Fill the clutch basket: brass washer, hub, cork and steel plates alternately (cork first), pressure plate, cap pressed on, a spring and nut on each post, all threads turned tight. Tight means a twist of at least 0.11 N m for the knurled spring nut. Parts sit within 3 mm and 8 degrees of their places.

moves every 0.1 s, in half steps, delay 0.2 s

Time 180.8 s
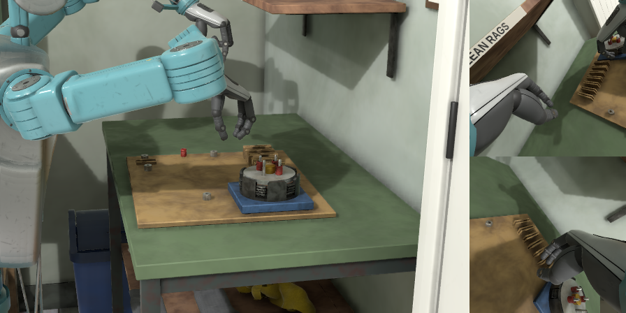C517 R496608655500600499588500547019t515530624i524564625m507564625e483558570 L489579722516599495405517527001t516465624i516441625m507457574e391544754

R443520583500516502500
R443520583502514500500
R443522581500514500500
R445522583500514500500
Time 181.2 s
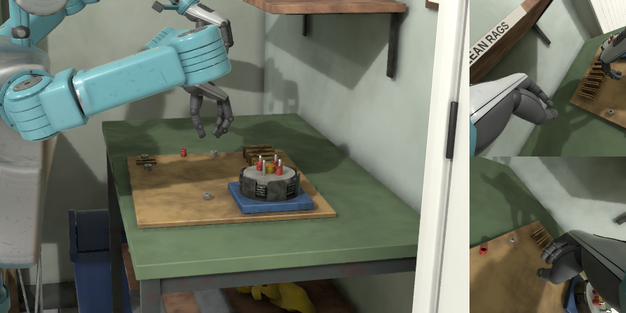C517 R484612673500600499593501537019t515530624i524564625m507564625e484555594 L489579722517599495405517527001t516465624i516441625m507457574e391544754

R446522579500514500500e462510601
R459516558502510500500e468504571
R475508532502506500500
R491504513
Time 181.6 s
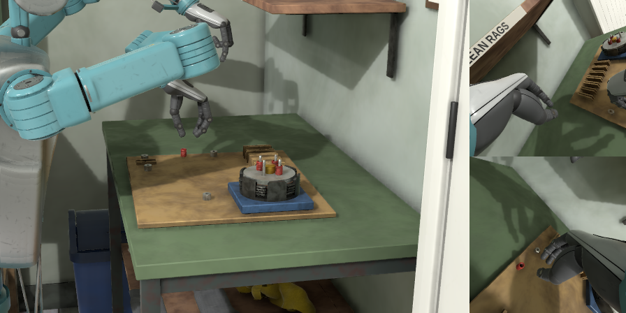C517 R472617691499600499596501526019t515530624i524564625m507564625e477558618 L489579722516599495405517527001t516465624i516441625m507457574e391544754

hold
R500500500
hold
hold
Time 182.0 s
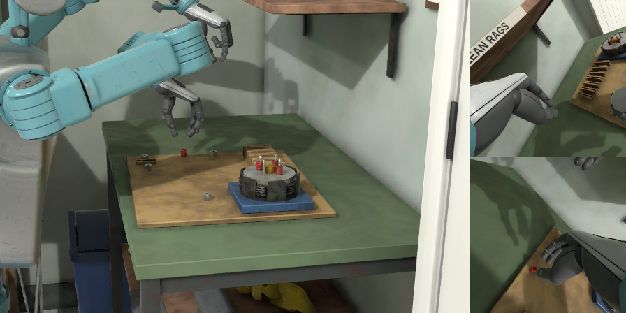C517 R469618695500600500597501524019t515530624i524564625m507564625e475558623 L489579722516599495405517527001t516465624i516441625m507457574e391544754

R502522500
R502540502
R500544502500498498500
R500536502
R498528500
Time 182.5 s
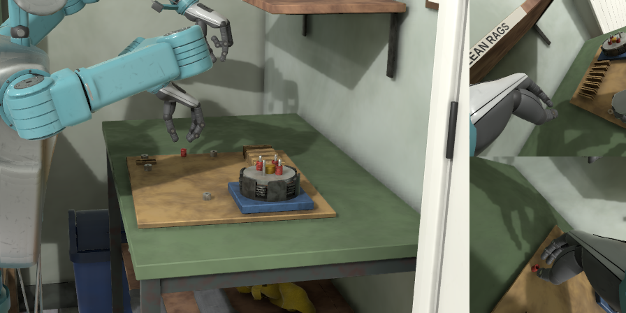C517 R469623695499600500597501524019t515530624i524564625m507564625e475561624 L489579722517599495405517527001t516465624i516441625m507457574e391544754

R500518500
hold
R500502500
hold
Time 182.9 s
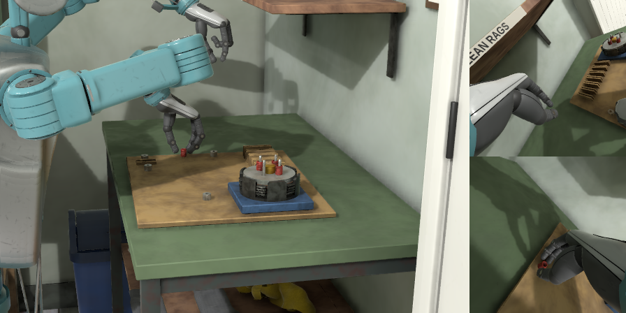C517 R469629696500600500597500525019t515530624i524564625m507564625e475564625 L489579722517599495405517527001t516465624i516441625m507457574e391544754

hold
Rt500505500i500497500m500495500
hold
Ri500497500m500495500
Rt500504500i500497500m500495500
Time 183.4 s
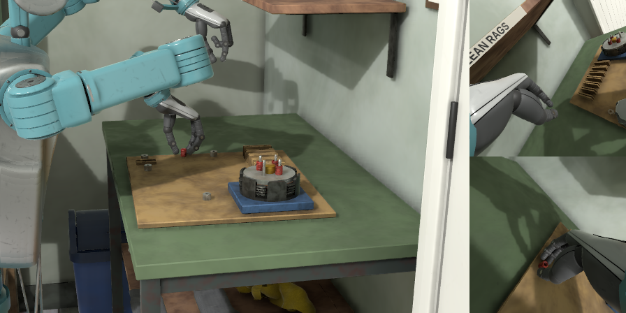C517 R469629696500600500597500525015t515532624i524562625m507561625e476564625 L489579722517599495405517527001t516465624i516441625m507457574e391544754

Rt500499500i500497501m499500500
Ri500496501
Ri499495500
Ri499493499
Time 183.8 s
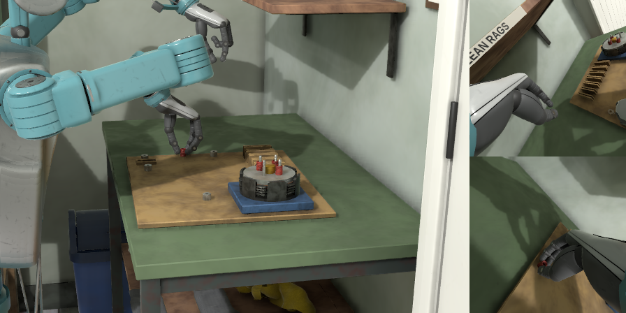C517 R469629696500600500597500525010t515534624i524559626m506558625e475564625 L489579722517599495405517527001t516465624i516441625m507457574e391544754

hold
Rt501506499i500498499m500498499
Ri500500499
hold
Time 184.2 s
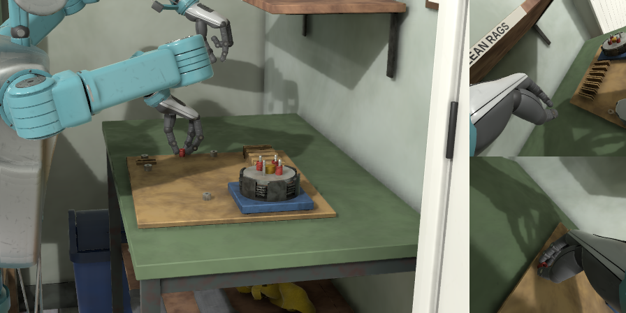C517 R469629696500600500597500525010t514532624i524554626m506559625e475564625 L489579722517599495405517527001t516465624i516441625m507457574e391544754

R500496498t501503499i499497499
R500490498
R507480485500506500500
R515470463500514500500e510476471
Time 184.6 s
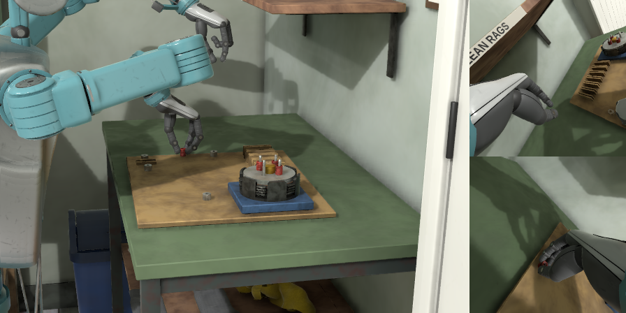C517 R469629695500600500597500525007t515535624i524556625m506558625e476564625 L489579722517599495405517527001t516465624i516441625m507457574e391544754

R527466438500522500500e518474452
R539464418500528500500e523476438
R547468410500532502500e524478428
R550468407500534500500t501504499m500499500e520476424
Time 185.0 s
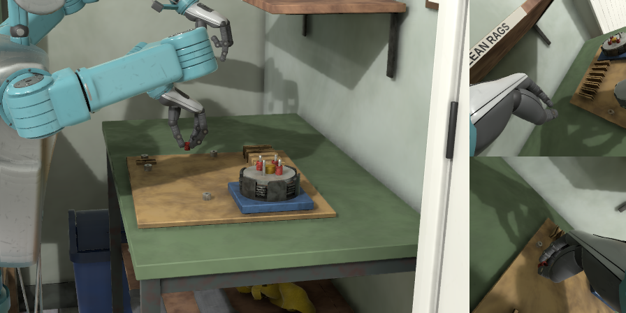C517 R473622685501600500599499513007t515535624i524556625m506558625e478560619 L489579722517599495405517527001t516465624i516441625m507457574e391544754

R552468407498534500500t501505499m500498500
R555468409498534500500e508470423
R555470409498534500500i499496499e500464426
R553470411498534500500t501505499e498474424 Le500500500
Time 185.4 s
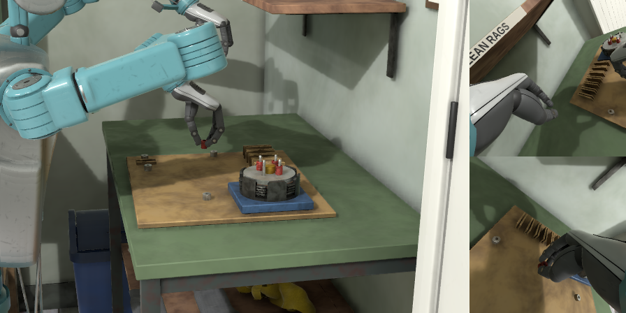C517 R484615665500600500599500488007t515535624i524556626m506557625e482556602 L489579722517599495405517527001t516465624i516441625m507457574e391544754

R553472409500534500500e494476424
R557476409498534500500t501504499e488474429
R557474411498534500500i499497499e488484433
R557474409500532500500e490498429
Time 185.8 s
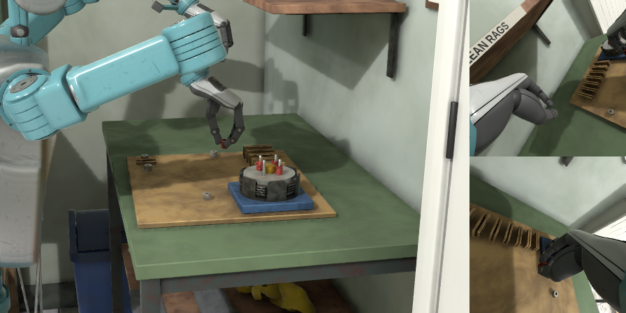C517 R496609646500600501593500463006t515535624i524555626m506557625e482549585 L489579722517599495405517527001t516465624i516441625m507457574e391544754

R557480409500532500500t501503499e490506433
R557486409498534498500e491510441
R548494426498528498500t501504499e492510456
R532500449498518500500
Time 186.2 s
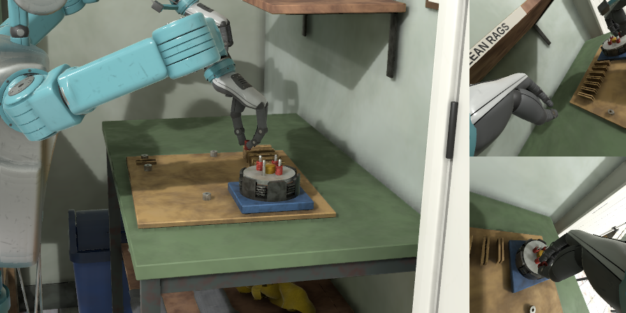C517 R508604626500600501581501441007t515535624i524556626m506557625e479548570 L489579722517599495405517527001t516465624i516441625m507457574e391544754

R516504475500510500500
R505504492
hold
hold
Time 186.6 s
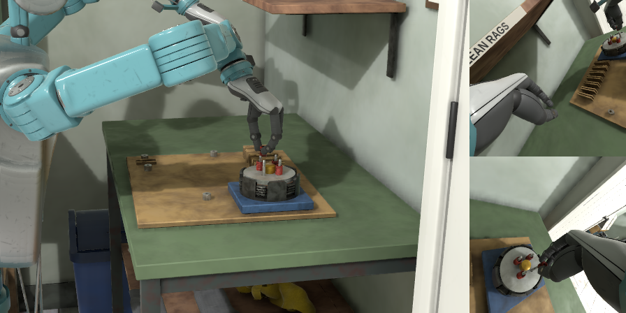C517 R514604616500600500573500432007t515535624i524556626m506557625e478550563 L489579722517599495405517527001t516465624i516441625m507457574e391544754

R500500500498500500500
hold
hold
R502508502
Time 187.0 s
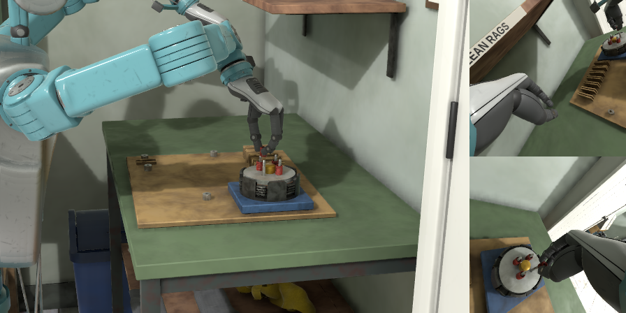C517 R514604616500600500573500432007t515535624i524556626m506557625e478550563 L489579722517599495405517527001t516465624i516441625m507457574e391544754

R504516502502500500500
R502520502
R500522500
R500528500
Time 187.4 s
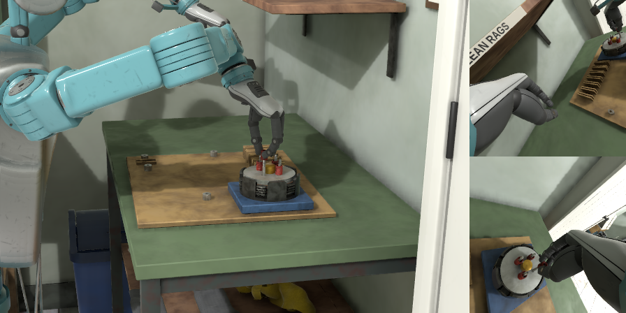C517 R515606616500600500573500432007t515535624i524556626m506557625e478551563 L489579722517599495405517527001t516465624i516441625m507457574e391544754

R500530500
R500524500
R500516500
hold
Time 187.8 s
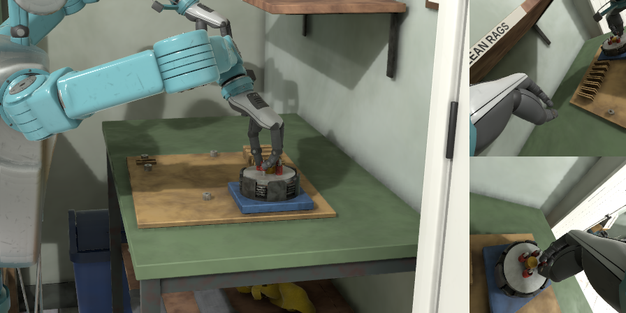C517 R515612616500600500573500432007t515535624i524556626m506557625e480554563 L489579722517599495405517527001t516465624i516441625m507457574e391544754

hold
hold
Rt500502500i500499500
Rt500499500i500499500m500499500
Ri500501500m500501500
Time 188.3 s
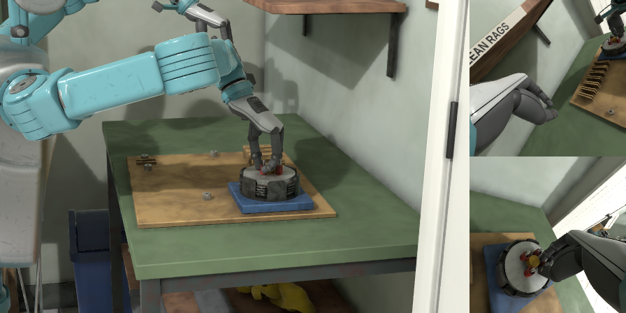C517 R515614616500600500573500432007t515535624i524556626m506557625e480555563 L489579722517599495405517527001t516465624i516441625m507457574e391544754

Rt500498500i500502500m500502500
Rt500498500i500503500m500503500
Rt500497500i500503500m500504500
Ri500507500m500504500
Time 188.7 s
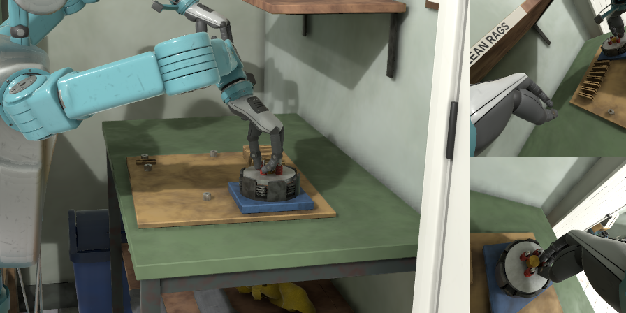C517 R515614616500600500573500432009t514533624i524556626m506557625e480554563 L489579722517599495405517527001t516465624i516441625m507457574e391544754

Rt501499500i500505499m500504500
hold
hold
hold
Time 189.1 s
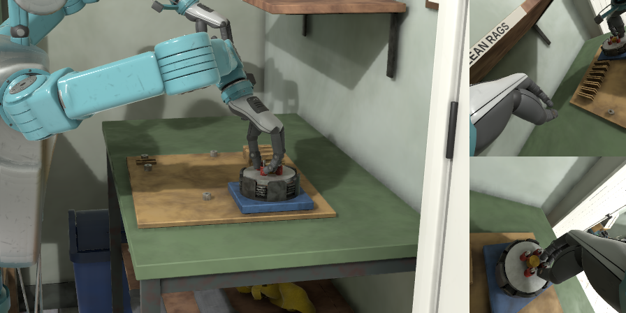C517 R515614616500600500573500432017t514530624i524563626m506562625e480554563 L489579722517599495405517527001t516465624i516441625m507457574e391544754

R502496500
R502490500
R500480500
R497472508500496500500
R492464525500488500500e495476516
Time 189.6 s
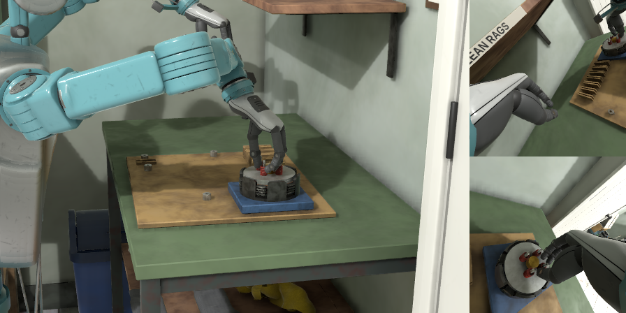C517 R515613616500600500573500432019t515530624i524564625m506564625e480554563 L489579722517599495405517527001t516465624i516441625m507457574e391544754

R484468550500480500500e499474530
R474480574500474500500e504480546
R467496591500468500500e507484560
R466506597500466500500
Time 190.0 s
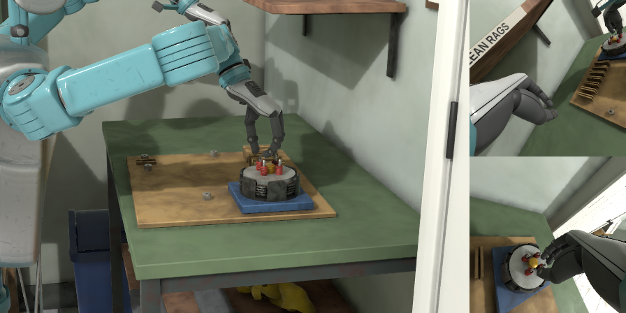C517 R513606622500600500578500438019t515530624i524564625m506564625e479550566 L489579722517599495405517527001t516465624i516441625m507457574e391544754

R466512597500466500500
R466518595500466500500
R468520597502466500500
R466520597502466500500e500504566
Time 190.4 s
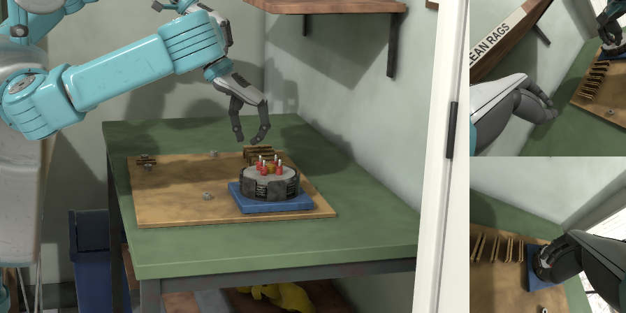C517 R506606642500600500591500459019t515530624i524564625m506564625e481548580 L489579722517599495405517527001t516465624i516441625m507457574e391544754

R466522595500466502500e496504569
R468524595500466500500e494508569
R468524595502466500500
R466524595502466500500
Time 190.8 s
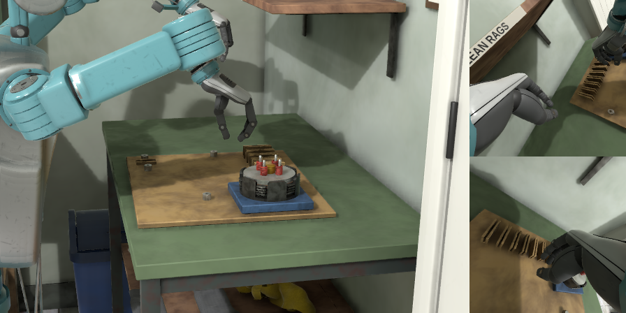C517 R499611663500600500599500483019t515530624i524564625m506564625e481549596 L489579722516599495405517527001t516465624i516441625m507457574e391544754

R466526595502466500500
R466528593502466500500e483520564
R472522579502472500500
R482514552500482500500
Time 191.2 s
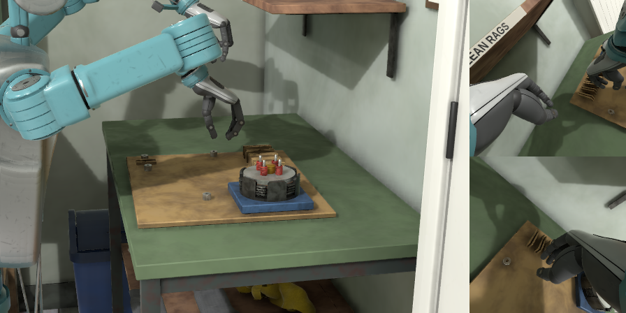C517 R491616684500600500600500509019t515530624i524564625m506564625e479554611 L489579722517599495405517527001t516465624i516441625m507457574e391544754

R492508527500490500500
hold
hold
hold
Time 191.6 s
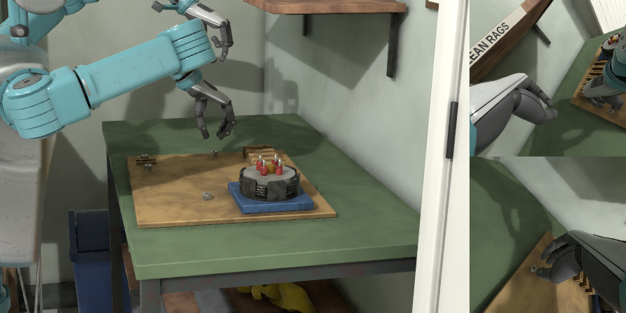C517 R487620696500600499597500523019t515530624i524564625m506564625e476557620 L489579722517599495405517527001t516465624i516441625m507457574e391544754

hold
hold
R500520500t500497500i500503500m501503500
R500540500
R500544500m500502500
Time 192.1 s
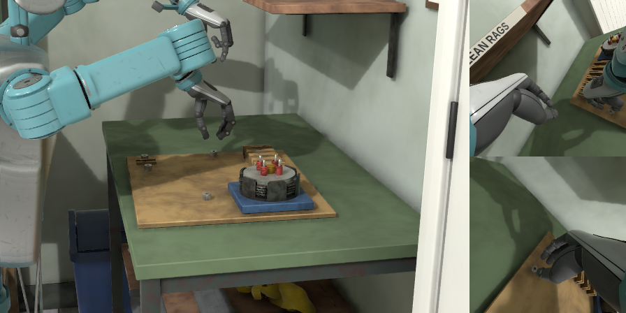C517 R487620697500600500597500524019t515530624i524564625m506564625e476557620 L489579722517599495405517527001t516465624i516441625m507457574e391544754

R500536500502500500500
R500526500
R500518498
R500508500
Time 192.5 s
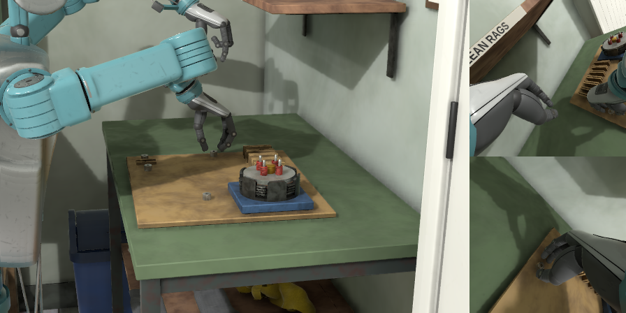C517 R487628697500600500597500524024t515528624i524566625m506566625e477561620 L489579722517599495405517527001t516465624i516441625m507457574e391544754

hold
hold
hold
Rt500506500i500496500m500496500
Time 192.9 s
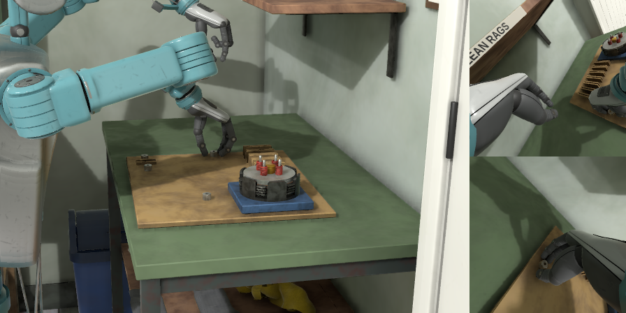C517 R487631697500600501597500524024t515528624i524566625m506566625e477563621 L489579722517599495405517527001t516465624i516441625m507457574e391544754

hold
Ri500496500m500495500
Rt500505500i500496500m500495500
Rt500504500i500496500m500495500
Rt500504500i500496500m500495500
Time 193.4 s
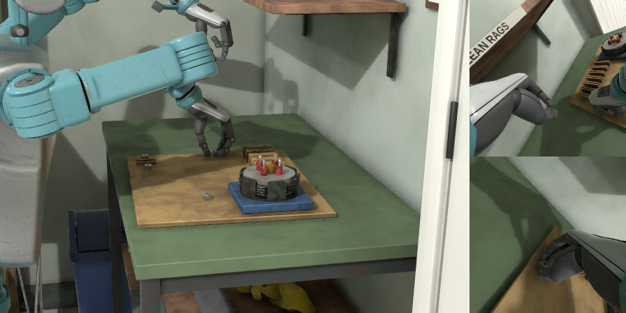C517 R487631697500600501597500524014t515533624i524562625m506562625e477563621 L489579722517599495405517527001t516465624i516441625m507457574e391544754

Rt500501500i499500500m500499500
Rt500506498i499498500m500498499
Rt501512496i499496499m500496498
Rt501514495i499494498m500494497
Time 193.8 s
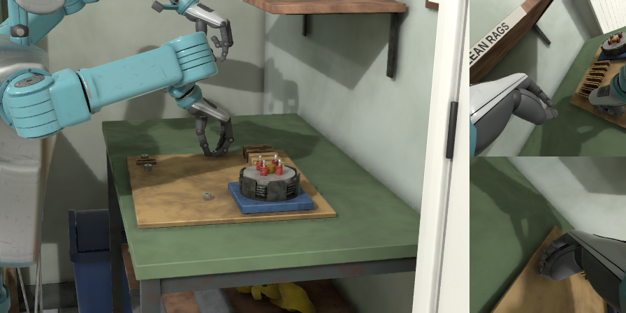C517 R487630697500600501597500524011t515534625i524560626m506559626e477563621 L489579722517599495405517527001t516465624i516441625m507457574e391544754

hold
Rt500513496i499493498m500493497
R500498500
R500490498e498490500
